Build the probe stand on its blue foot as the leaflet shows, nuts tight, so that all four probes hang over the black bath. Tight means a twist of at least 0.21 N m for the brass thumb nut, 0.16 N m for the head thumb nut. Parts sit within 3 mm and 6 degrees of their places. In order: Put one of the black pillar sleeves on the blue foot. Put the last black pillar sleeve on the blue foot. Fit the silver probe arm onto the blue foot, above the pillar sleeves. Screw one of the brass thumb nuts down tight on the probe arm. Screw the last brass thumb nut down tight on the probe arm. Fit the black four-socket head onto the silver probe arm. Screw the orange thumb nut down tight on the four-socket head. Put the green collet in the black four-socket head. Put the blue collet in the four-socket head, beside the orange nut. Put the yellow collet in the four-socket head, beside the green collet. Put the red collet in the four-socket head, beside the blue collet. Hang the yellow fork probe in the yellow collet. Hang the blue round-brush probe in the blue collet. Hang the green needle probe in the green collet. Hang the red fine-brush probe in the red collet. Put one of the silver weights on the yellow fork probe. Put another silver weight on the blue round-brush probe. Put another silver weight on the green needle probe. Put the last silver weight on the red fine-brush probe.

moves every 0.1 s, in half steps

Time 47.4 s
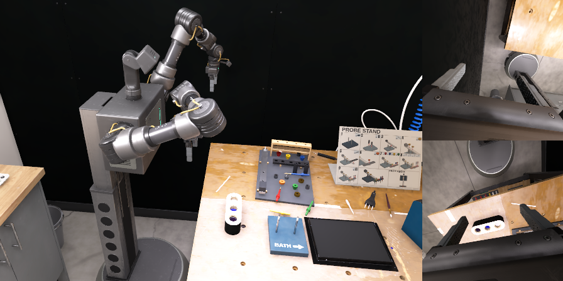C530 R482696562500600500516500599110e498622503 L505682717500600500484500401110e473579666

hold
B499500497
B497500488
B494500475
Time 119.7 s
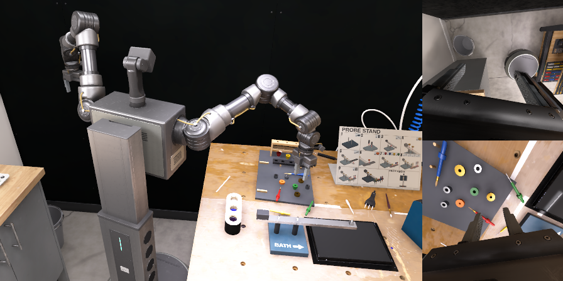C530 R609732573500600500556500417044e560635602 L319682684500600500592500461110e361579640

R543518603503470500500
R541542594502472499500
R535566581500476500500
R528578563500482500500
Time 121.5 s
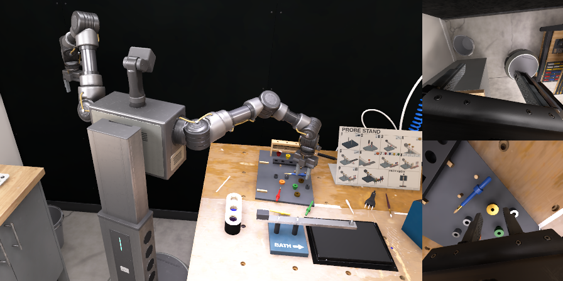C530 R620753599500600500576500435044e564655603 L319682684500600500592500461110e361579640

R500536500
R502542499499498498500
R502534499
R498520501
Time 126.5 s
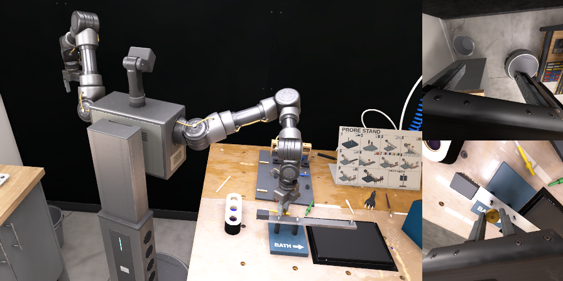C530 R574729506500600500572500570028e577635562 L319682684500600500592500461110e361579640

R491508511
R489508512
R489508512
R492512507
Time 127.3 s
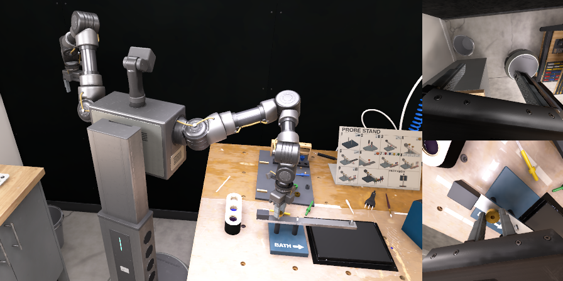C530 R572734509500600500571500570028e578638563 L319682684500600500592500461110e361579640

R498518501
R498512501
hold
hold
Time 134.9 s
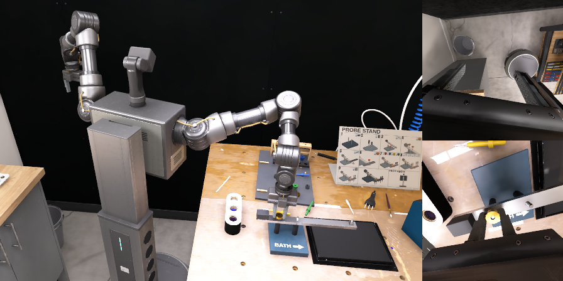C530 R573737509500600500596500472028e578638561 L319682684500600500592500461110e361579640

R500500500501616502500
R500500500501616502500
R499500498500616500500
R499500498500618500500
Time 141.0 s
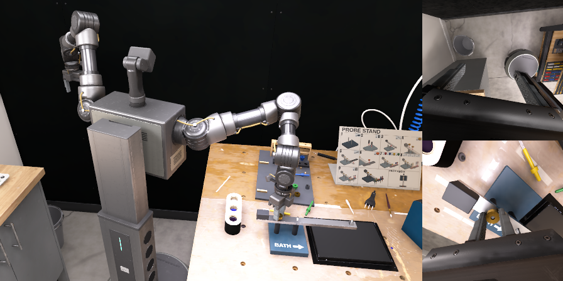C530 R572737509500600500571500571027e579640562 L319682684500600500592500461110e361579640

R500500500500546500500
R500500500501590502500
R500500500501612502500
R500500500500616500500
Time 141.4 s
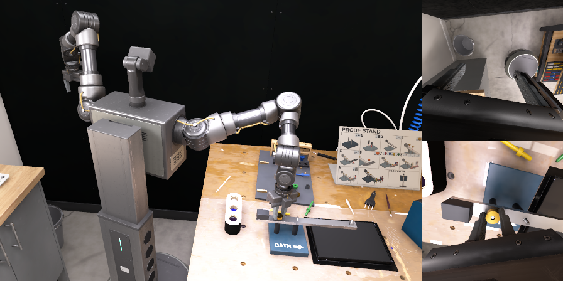C530 R572737509500600500594500534027e579639562 L319682684500600500592500461110e361579640

R500500500500616500500
R500500500500618500500
R500500500501616502500
R500500500501616502500
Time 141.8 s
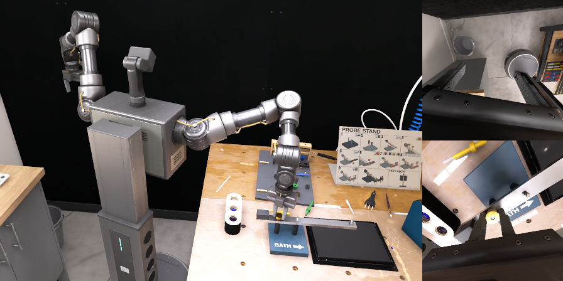C530 R573737509500600500583500444027e578637561 L319682684500600500592500461110e361579640

R499500498500618500500
R499500498500618500500
R499500498501618502500e498486491
R499500498501616502500
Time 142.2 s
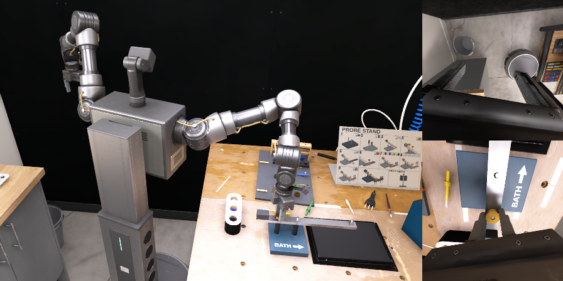C530 R573737509500600500523500403027e578635560 L319682684500600500592500461110e361579640

R499500498501616502500
R499500498500618500500
R499500498500616500500
R497500500500616500500
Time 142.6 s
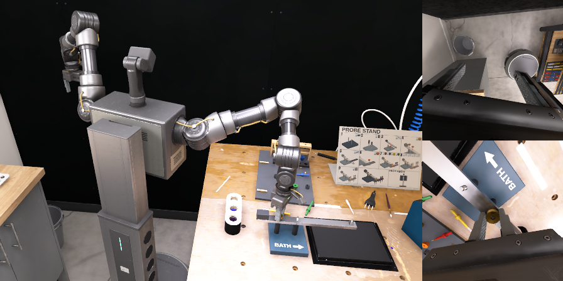C530 R573738508500600500434501425027e577634558 L319682684500600500592500461110e361579640

R497500500501616502500
R497500500501616502500
R497500500501616502500
R497500500500616500500
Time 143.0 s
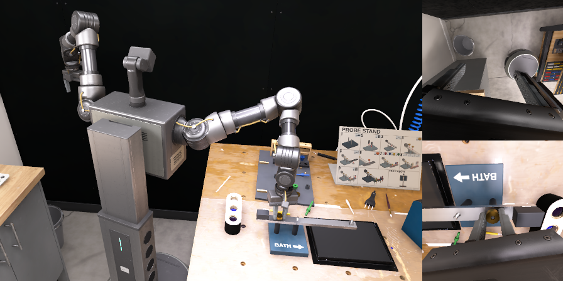C530 R572738508500600501400500500027e577632557 L319682684500600500592500461110e361579640

R497500500500616500500
R498500501501618502500e496486493
R498500501501618502500
R498500501501616502500
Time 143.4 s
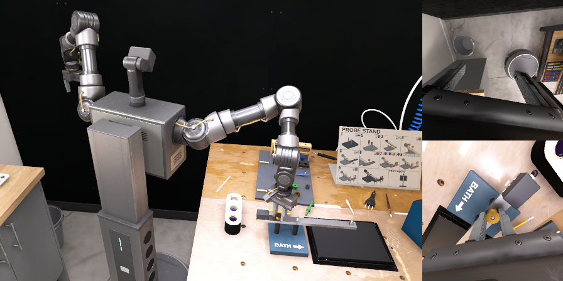C530 R572738508500600500433500574027e576630556 L319682684500600500592500461110e361579640

R498500501500616500500
R498500501500608500500
R498500501500570500500
R500500500500526500500
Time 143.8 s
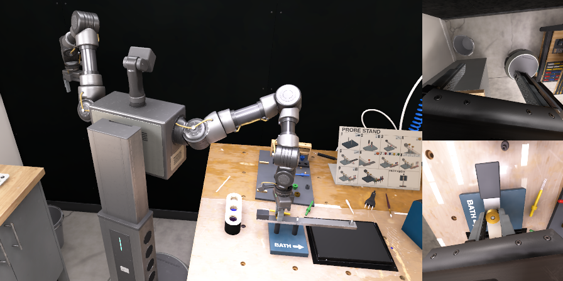C530 R572738508501600500498500600027e576629556 L319682684500600500592500461110e361579640

hold
hold
R500500500500500500514
R500500500500500500511
hold
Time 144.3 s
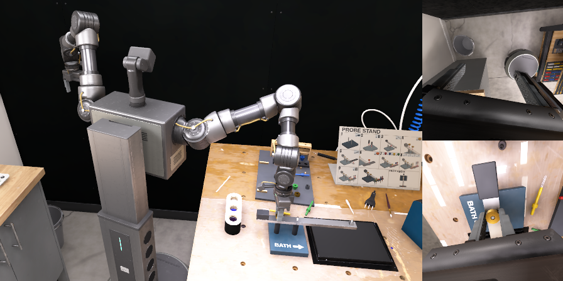C530 R572738508501600500501500600031e576629556 L319682684500600500592500461110e361579640

hold
R500500500500492500500
R499500498500452500500
R499500498500410500500
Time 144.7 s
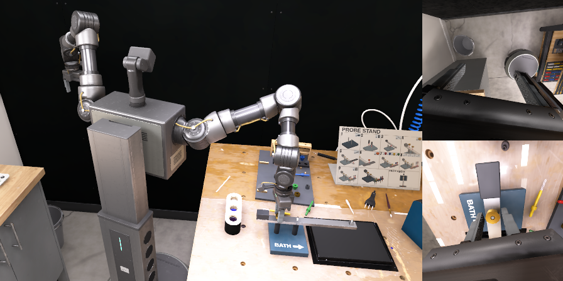C530 R572738508501600500487500599038e576629556 L319682684500600500592500461110e361579640

R500500497500388500500
R502498499500384500500
R502498499500384500500
R502500499500384500500
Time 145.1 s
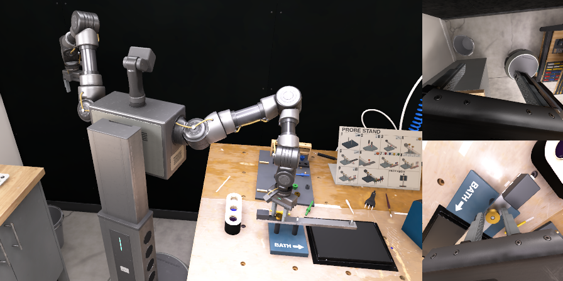C530 R572738508500600500425500566038e577631557 L319682684500600500592500461110e361579640

R502500499500384500500
R501500502500384500500e500500503
R501500502499384498500
R501500502500382497500
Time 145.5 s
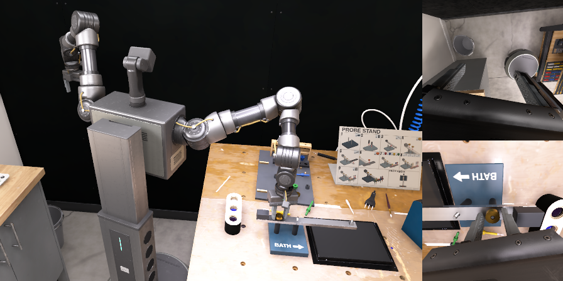C530 R572738508500600500403500477038e577632557 L319682684500600500592500461110e361579640

R500500500500384500500
R501500502500384500500
R501500502500384500500
R501500502500382500500
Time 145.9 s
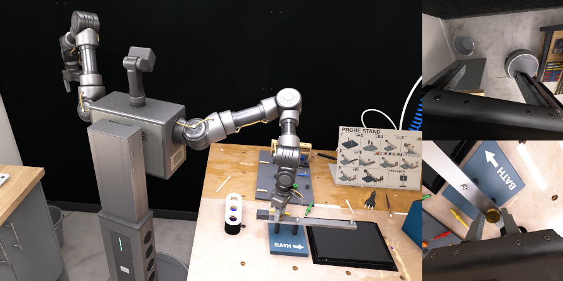C530 R573738508500600500452500412038e578634559 L319682684500600500592500461110e361579640

R501500502500384500500
R500500503502384499500
R498500501502382499500
R497500500500382500500
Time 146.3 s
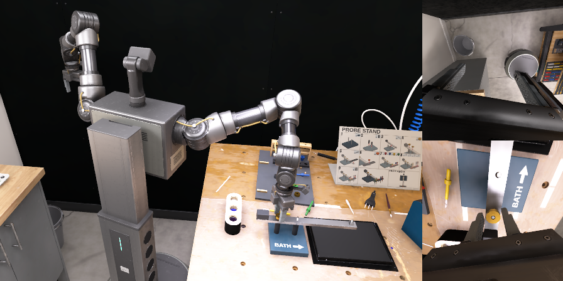C530 R573738509500600501535501406038e578636560 L319682684500600500592500461110e361579640

R500500500499386498500
R500500500500384500500
R498500501500384500500
R498500501500384500500
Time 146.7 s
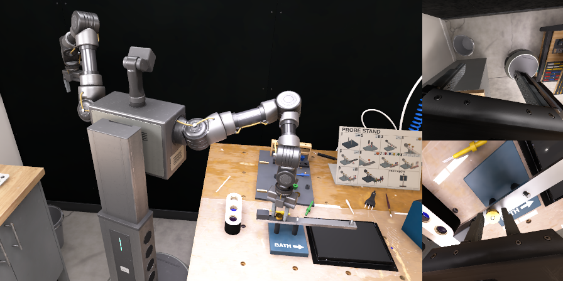C530 R573738509500600500593500463038e578638562 L319682684500600500592500461110e361579640

R497500500500384500500
R497500500500384500500e500504497
R497500500500384500500
R499498498500390500486
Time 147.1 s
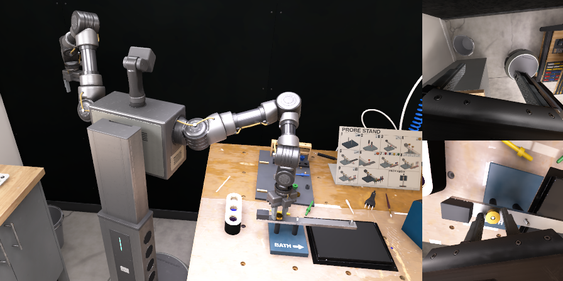C530 R572738509500600500589500545038e579639562 L319682684500600500592500461110e361579640

R499498498500430500500
R499500498500474500500
hold
R500500500500508500500
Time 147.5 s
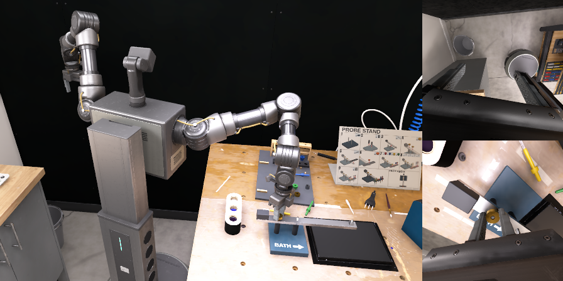C530 R572738509500600500570500571027e579640562 L319682684500600500592500461110e361579640

R500500500500548500500
R500500500500590500500
R500500500501612502500
R500500500501616502500
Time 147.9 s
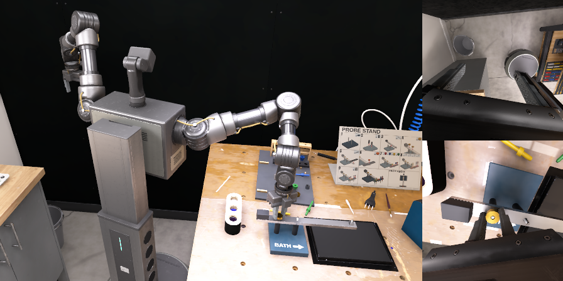C530 R572738509500600500594500535027e579639562 L319682684500600500592500461110e361579640

R500500500500618500500
R500500500500616500500
R500500500500616500500
R500500500500616500500e497486490
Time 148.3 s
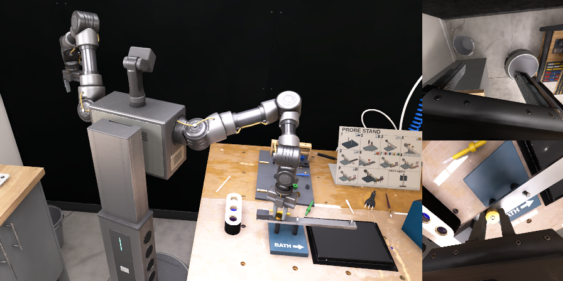C530 R573738509500600500583500444027e578638561 L319682684500600500592500461110e361579640

R500500500501616502500
R499500498501616502500
R499500498500616500500
R499500498500618500500
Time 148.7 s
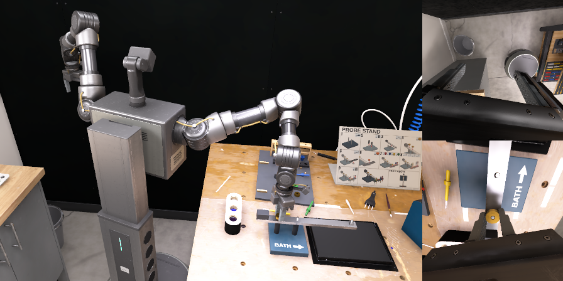C530 R573738508500600500513500401027e578635560 L319682684500600500592500461110e361579640

R499500498500618500500
R499500498501616502500
R499500498501616502500
R497500500500616500500
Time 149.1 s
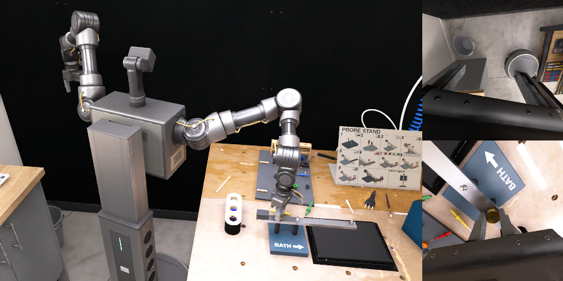C530 R573738508500600501434501425027e578634558 L319682684500600500592500461110e361579640

R497500500500618500500
R497500500500618500500
R497500500501616502500
R497500500501616502500
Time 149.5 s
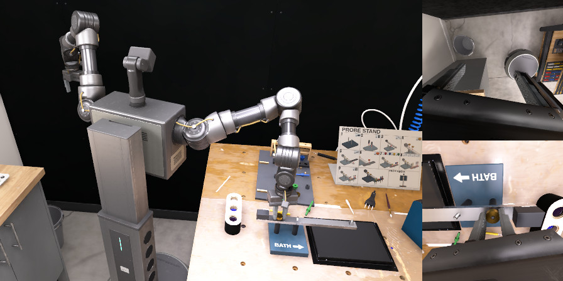C530 R572738508501600500401501489027e577632557 L319682684500600500592500461110e361579640

R497500500501616502500
R498500501500616500500e495486491
R498500501500616500500
R498500501501614502500
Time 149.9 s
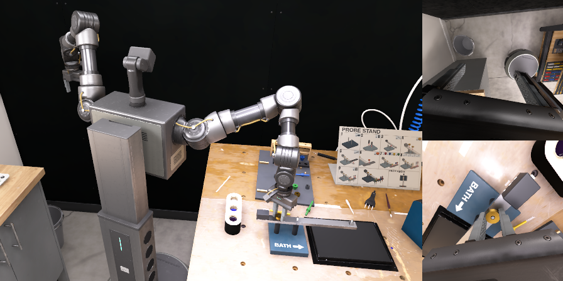C530 R572738508501600500433500574027e576630556 L319682684500600500592500461110e361579640

R498500501501618502500
R498500501501608502500
R498500501500568500500
R500500500500526500500
